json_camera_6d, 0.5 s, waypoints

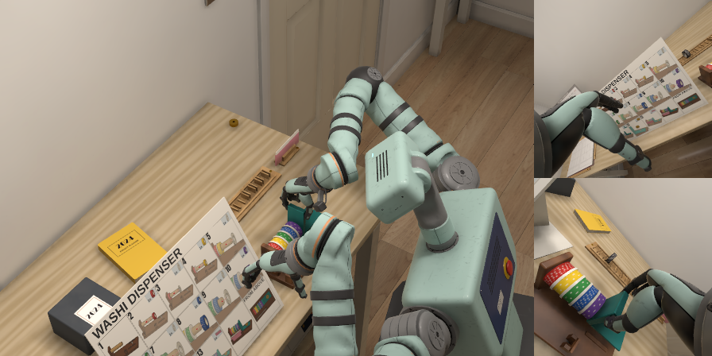R 68 74 1951, 1 71 70, -83 -38 40, 26, tips 13 12 104, 13 63 105, 5 38 53. L 17 197 1539, 2 71 70, 95 22 -24, 81, tips 13 10 103, 18 -89 104, 3 -90 105. Base. Camera 1533, -1 -71 -70
{"right": {"position": [0.068, 0.074, 1.951], "rotation": [-0.557, 0.591, -0.584, -0.830, -0.384, 0.404], "gripper": 0.026, "thumb": [0.013, 0.012, 0.104], "index": [0.013, 0.063, 0.105], "middle": [0.005, 0.038, 0.053]}, "left": {"position": [0.017, 0.197, 1.539], "rotation": [0.324, -0.666, 0.672, 0.946, 0.215, -0.243], "gripper": 0.081, "thumb": [0.013, 0.010, 0.103], "index": [0.018, -0.089, 0.104], "middle": [0.003, -0.090, 0.105]}, "base": [0.000, 0.000, 0.000]}

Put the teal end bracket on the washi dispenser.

{"right": {"position": [0.068, 0.077, 1.952], "rotation": [-0.555, 0.590, -0.586, -0.831, -0.382, 0.403], "gripper": 0.011, "thumb": [0.014, 0.029, 0.101], "index": [0.015, 0.047, 0.102], "middle": [0.005, 0.038, 0.053]}, "left": {"position": [0.018, 0.198, 1.538], "rotation": [0.324, -0.666, 0.672, 0.946, 0.216, -0.242], "gripper": 0.081, "thumb": [0.013, 0.010, 0.103], "index": [0.018, -0.089, 0.104], "middle": [0.003, -0.090, 0.105]}, "base": [0.000, 0.000, 0.000]}
